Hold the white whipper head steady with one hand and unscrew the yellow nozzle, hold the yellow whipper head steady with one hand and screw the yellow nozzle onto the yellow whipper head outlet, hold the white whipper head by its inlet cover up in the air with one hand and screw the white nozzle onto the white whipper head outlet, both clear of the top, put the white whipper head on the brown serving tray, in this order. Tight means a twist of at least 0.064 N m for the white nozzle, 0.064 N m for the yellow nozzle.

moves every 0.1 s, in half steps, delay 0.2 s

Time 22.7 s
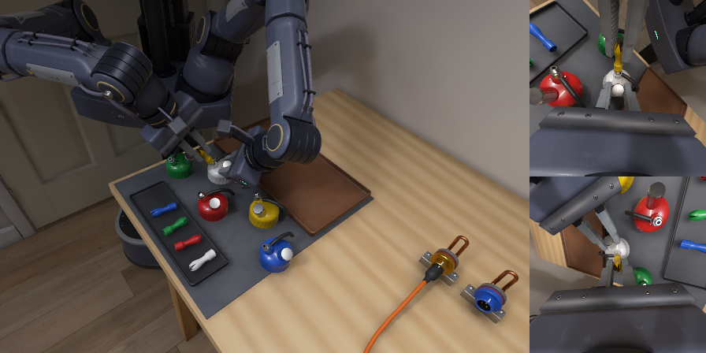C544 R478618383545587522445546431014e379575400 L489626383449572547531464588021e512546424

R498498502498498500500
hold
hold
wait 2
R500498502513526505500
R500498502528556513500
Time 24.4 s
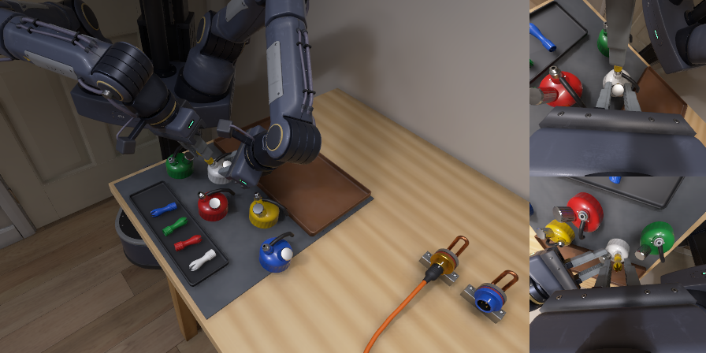C544 R478618383545587521426523563022e380566403 L489626383449572547531464588021e512546424

R497498503552598524500
R500498502552598524500
R500498502550598524500
R498498502550598524500e512480511
R497498503552598524500
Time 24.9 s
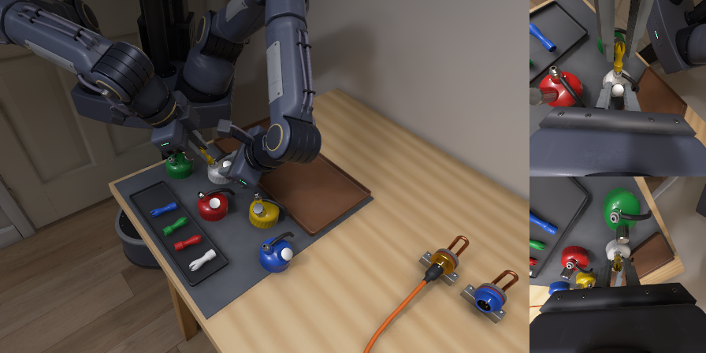C544 R478618383545587522505473596022e383559407 L489626383449572547531464588021e512546424

R497498503550596524500
R500498502550598524500
R498500502552600524500
R498498502552596524500
R497498503552598524500e518486512
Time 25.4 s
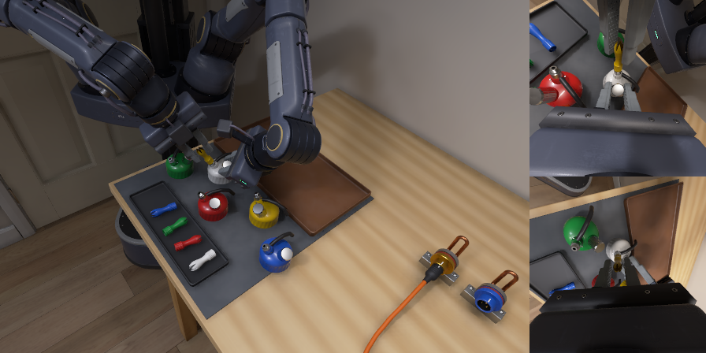C544 R478618383545587521580450534022e386552411 L489626383449572547531464588021e512546424

R500498502550598526500
R498498502550598526500
R500498502550598524500
R498500502550598524500
R498498502552600524500
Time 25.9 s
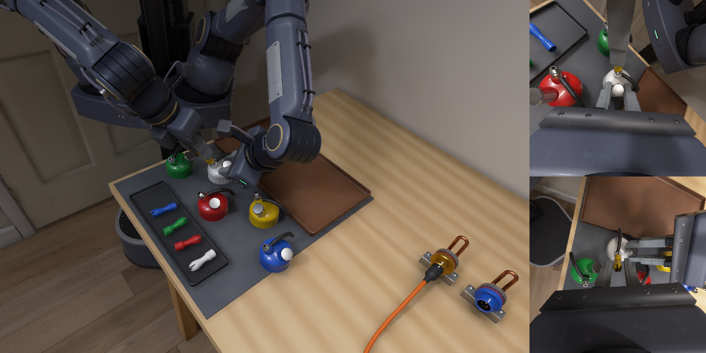C544 R478618383544587522576477439022e391547416 L489626383449572547531464588021e512546424

R500498502552598524500e518490512
R500498502552598524500
R498500502548596523500
R497498503542586522500
R497498503535568516500
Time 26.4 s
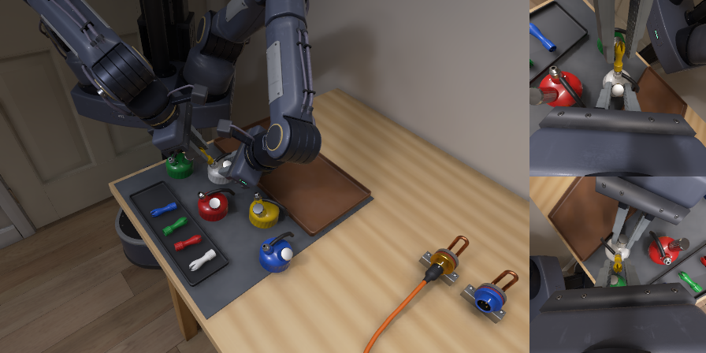C544 R478619383545586523498526404022e396543420 L489626383449572547531464588021e512546424

R498498502521540509500
R498498502507514504500
hold
R500500502500498500478
hold
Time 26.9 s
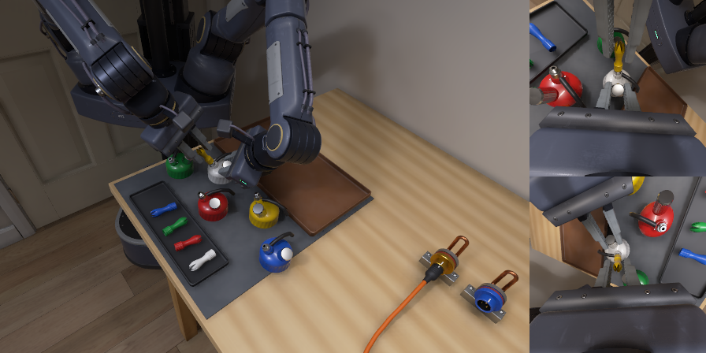C544 R478618383546586522449545427022e399541423 L489626383449572547531464588021e512546424

hold
hold
hold
hold
R497498503496496499500
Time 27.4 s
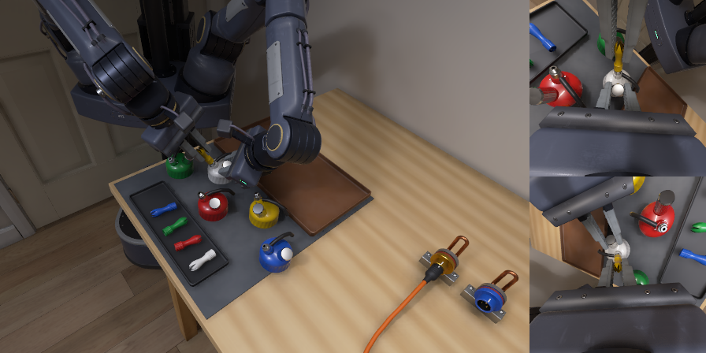C544 R478619383545586522450545426014e400541423 L489626383449572547531464588021e512546424

R497498503485474493500
R497498503472448487500
R498498502461424481500
R498498502454410477500
R498498502450404476500e475518476
R498498502449402474500
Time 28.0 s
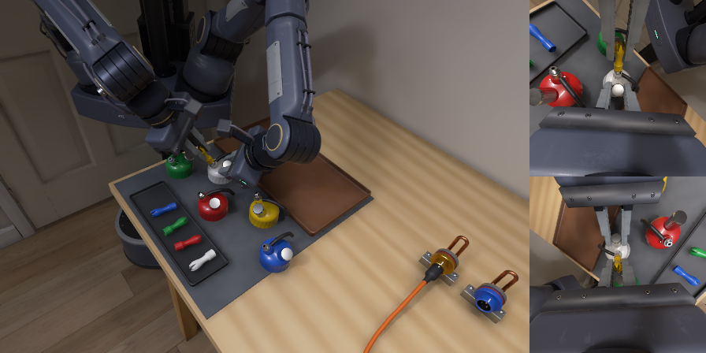C544 R478619383545586522482533407014e398542421 L489626383449572547531464588021e512546424

R498498502450402474500
R498498502449400474500
R498498502449400474500
R498498502449402474500
R498498502448402476500
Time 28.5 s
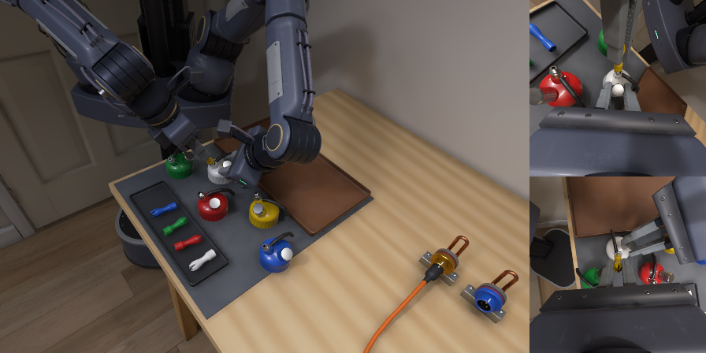C544 R478619383545587522565485426014e392546416 L489626383449572547531464588021e512545424

R498498502450404476500
R498498502450402474500
R498498502449400474500e480530479
R498498502449402474500
R498498502448402476500
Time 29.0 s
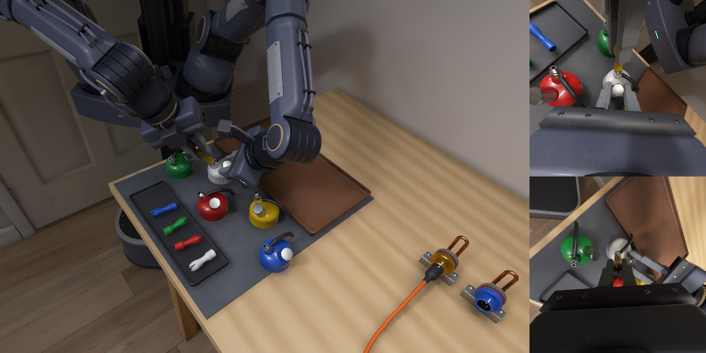C544 R478619383545587522586452517014e387551412 L489626383449572547531464588021e512545424

R500498502450402476500
R500498502450402476500
R498498502449400474500
R497498503450402474500e486534482
R497498503449400474500
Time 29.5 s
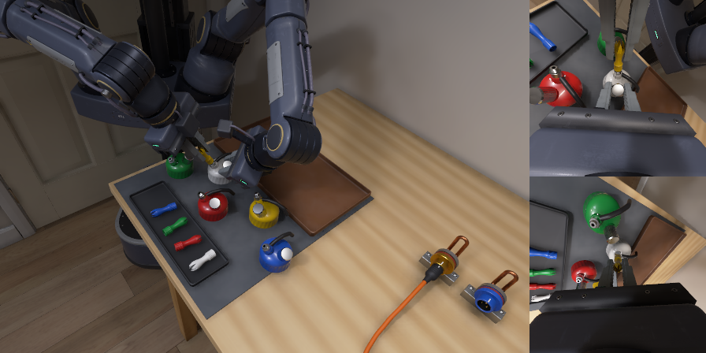C544 R478618383544587521522466592014e383557408 L489626383449572547531464588021e512546424

R499498504450402476500
R499496504450402476500
R500498502450402474500
R498498502449402474500e493536486
R498498502449402474500
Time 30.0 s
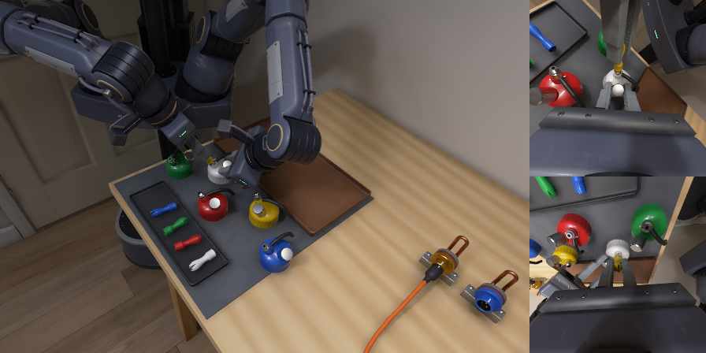C544 R478618383545587521437514576014e381565404 L489626383449572547531464588021e512546424

R497498503449400474500
R499498504450402476500
R499498504450402476500
R497498503450404474500
R498498502456414478500e497528493
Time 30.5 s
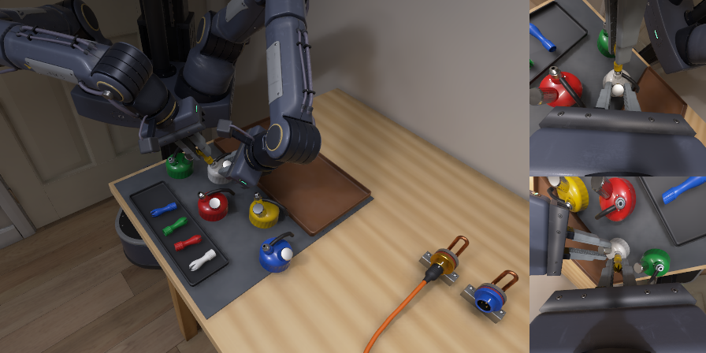C544 R478618383545587521414549486014e379572401 L489626383450572547531464588021e512546424

R498498502465434484510
R500498502480460489508
hold
hold
R497498503
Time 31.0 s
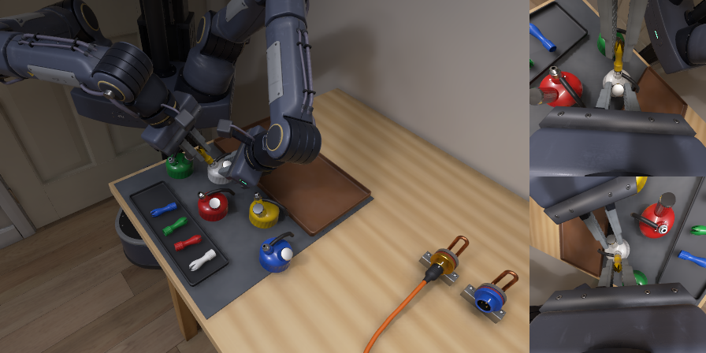C544 R478618383545586522454544423014e380577400 L489626383449572547531464588021e512546424

hold
R498498502
hold
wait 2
R498498502513526507500
R498498502527554514500
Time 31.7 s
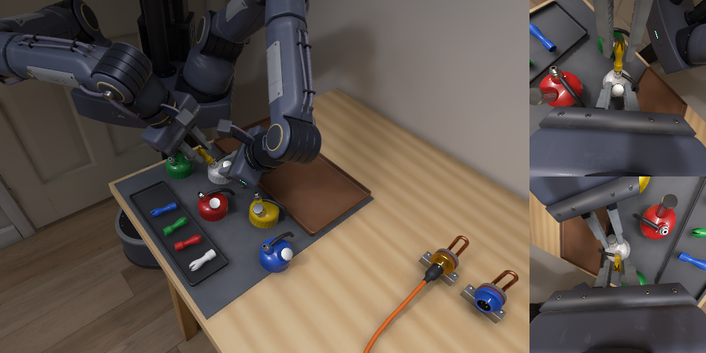C544 R478618383545586522454544423022e379577400 L489626383449572547531464588021e512546424

R499498504539576519500e499486504
R500498502546590523500
R498498502552598524500
R498498502552598524500
R498498502552598524500
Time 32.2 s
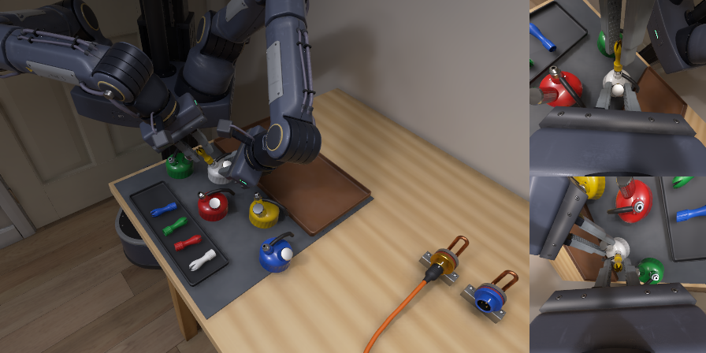C544 R478618383545587522416549478022e380574401 L489626383449572547531464588021e512545424

R497498503551598526500e506478508
R498498502550598526500
R498498502550598526500
R498498502552598524500
R499498504552598524500
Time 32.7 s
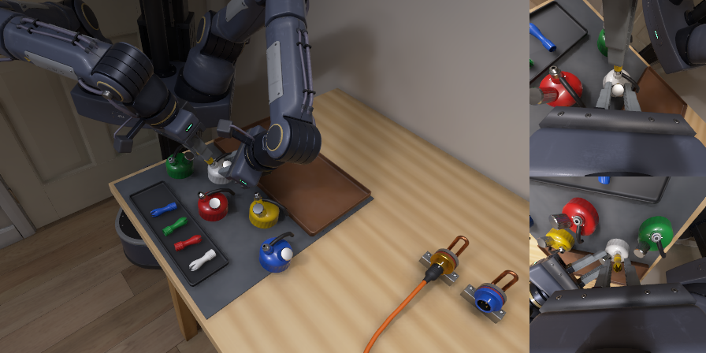C544 R478618383545587522431518571022e380567403 L489626383449572547531464588021e512546424

R498498502552598524500e508480510
R498498502551600526500
R498498502551598526500
R499498504552598524500
R500498502552600524500
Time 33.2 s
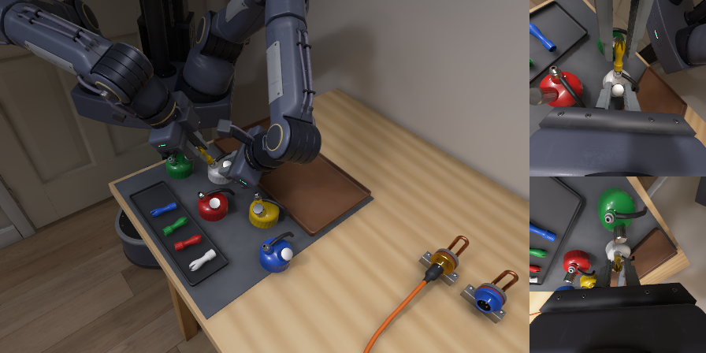C544 R478618383545587522514469594022e382560407 L489626383449572547531464588021e512546424

R498498502552598524500e512480511
R498496502552598524500
R498500502550598524500
R497498503550598526500
R498498502552596524500
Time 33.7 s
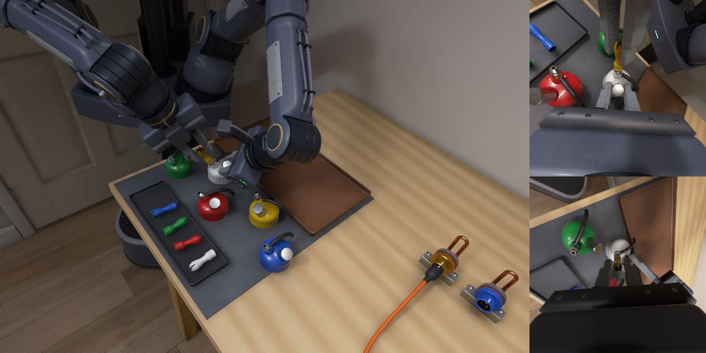C544 R478618383546586522583450524022e385553410 L489626383449572547531464588021e512545424

R498498502552596524500
R498498502552598524500e517486514
R500498502550598524500
R498500502550598526500
R497498503551598526500
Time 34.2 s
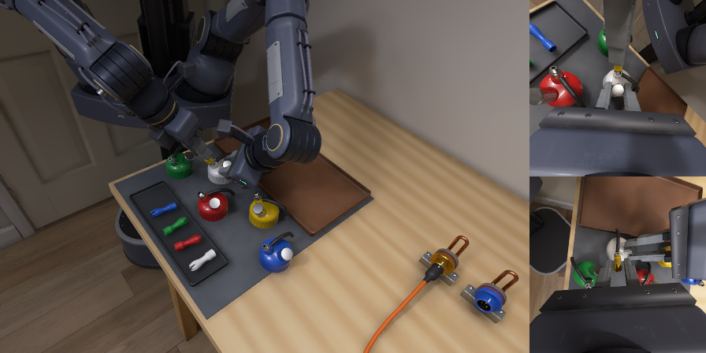C544 R478618383546586522570480431022e390547415 L489626383449572547531464588021e512546424

R497498503552598524500
R498498502550598524500
R500498502550596524500e520492513
R500498502542584522500
R498500502535568518500
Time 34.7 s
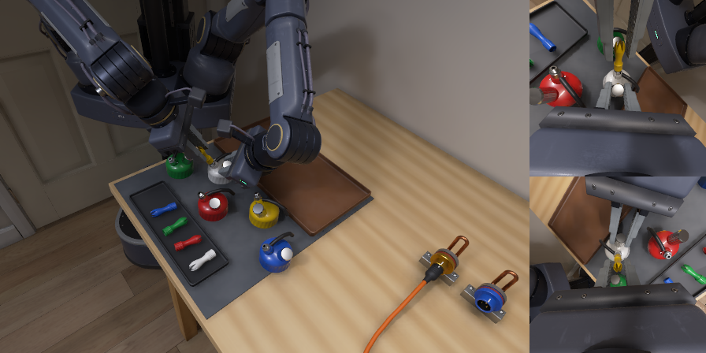C544 R478618383545586521489529405022e396542421 L489626383449572547531464588021e512546424

R497498503521540509500
hold
R498498502
R498498502500498500478
hold
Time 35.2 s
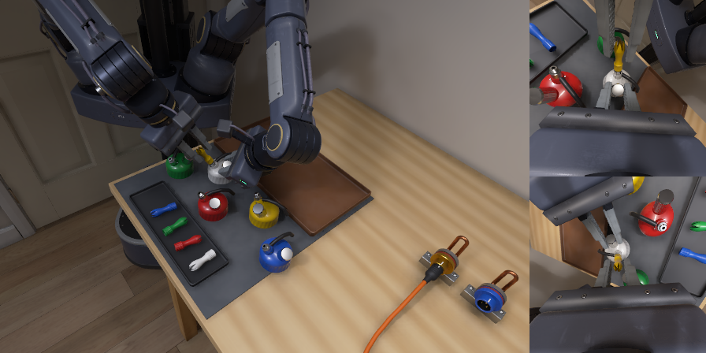C544 R478618383546586521449545426022e399541423 L489626383449572547531464588021e512546424

hold
R500500502498500500500
hold
hold
R500498502498496500500
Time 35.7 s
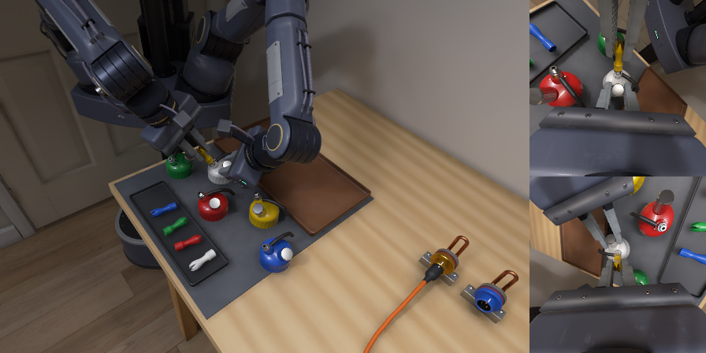C544 R478618383545586521450545426014e399541423 L489626383449572547531464588021e512546424

R500498502487474495500
R500498502472448487500
R498500502459426480500
R498500502452410477500
R500498502449402474500
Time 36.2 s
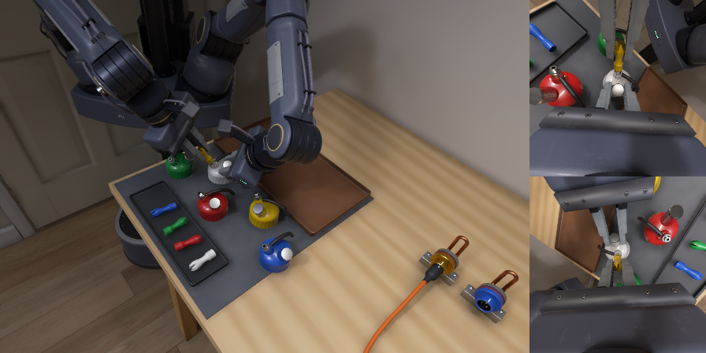C544 R478618383545587521473536411014e398541422 L489626383449572547531465588021e512546424

R500498502449402474500
R500498502449402474500e475522476
R499498504448402476500
R500498502448400476500
R497498503450402474500
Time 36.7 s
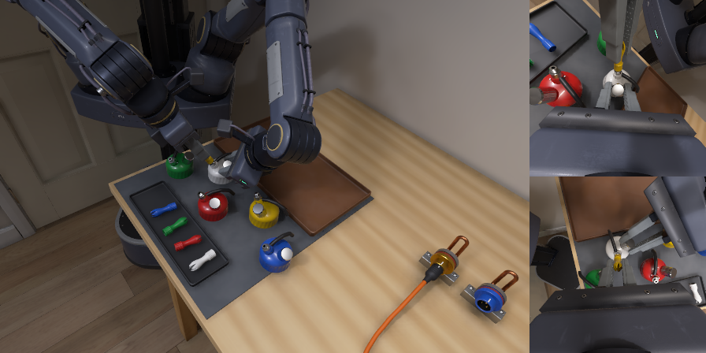C544 R478618383545587521559489420014e392545417 L489626383450572547531464588021e512546424

R497498503450402474500
R497498503449400474500
R499498504450402476500
R500498502448400476500e485530478
R498498502450402476500
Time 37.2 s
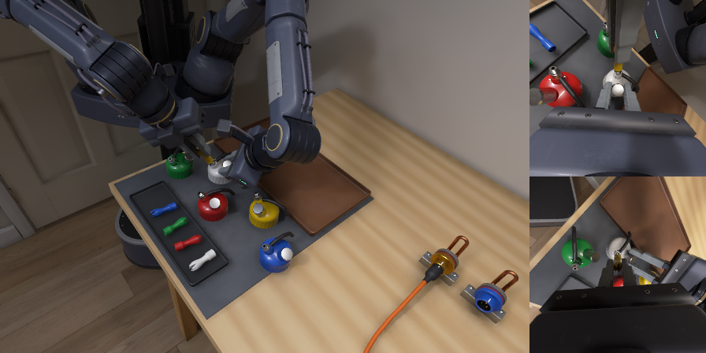C544 R478618383546586521588452507014e387550413 L489626383450572547531464588021e512546424

R497498503450402474500
R497498503449400474500
R497498503449400474500
R498498502448400476500
R498498502448400476500e489534483
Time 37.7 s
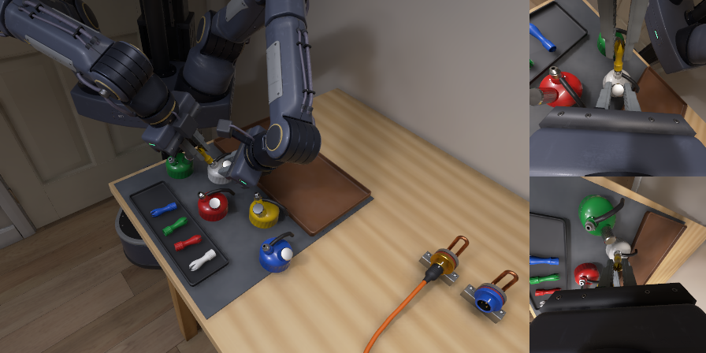C544 R478618383545587522531462587014e383556408 L489626383450572547531464588021e512545424

R498498502449400474500
R498498502450402474500
R498498502450404476500
R498498502448402476500
R498498502449402474500
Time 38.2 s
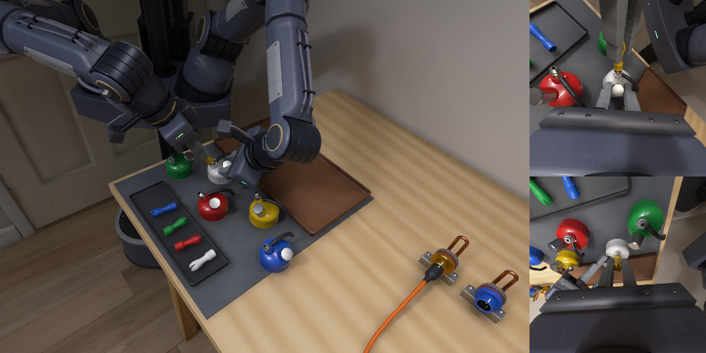C544 R478618383545587522443509582014e381564404 L489626383449572547531464588021e512546424

R498498502449402474500e494534488
R498498502448402476500
R498498502448402476500
R498498502449400474500
R498498502450402474500e500532490
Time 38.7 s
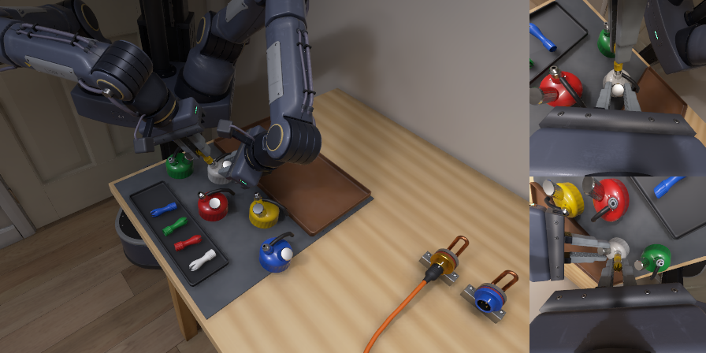C544 R478618383545587521412546496014e380571402 L489626383449572547531464588021e512546424

R498498502455416480500
R498496502465434484500
R498494502480462489500
R496494501
hold
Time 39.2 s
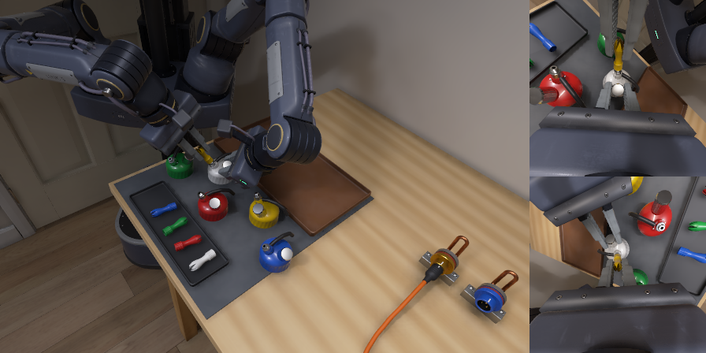C544 R477618382545587521452543424014e379576400 L489626383449572547531464588021e512546424

hold
hold
L498500502500500500511
hold
hold
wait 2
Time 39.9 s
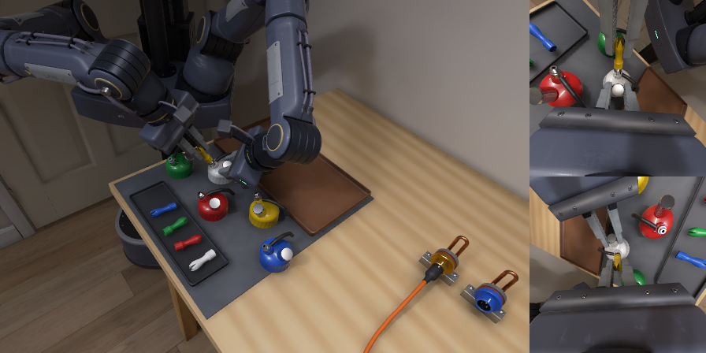C544 R477617382546587521454543422014e379577400 L489626383449572547531464588025e512546424

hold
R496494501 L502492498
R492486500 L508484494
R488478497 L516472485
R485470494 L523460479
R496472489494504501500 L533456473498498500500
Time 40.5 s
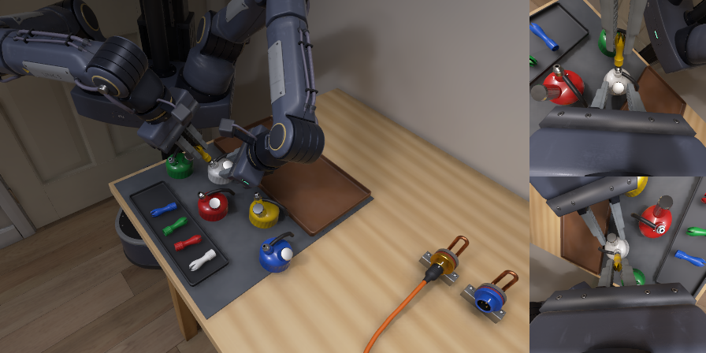C544 R476616382545587521454543422014e378576400 L490625381449572547531464588032e512546423

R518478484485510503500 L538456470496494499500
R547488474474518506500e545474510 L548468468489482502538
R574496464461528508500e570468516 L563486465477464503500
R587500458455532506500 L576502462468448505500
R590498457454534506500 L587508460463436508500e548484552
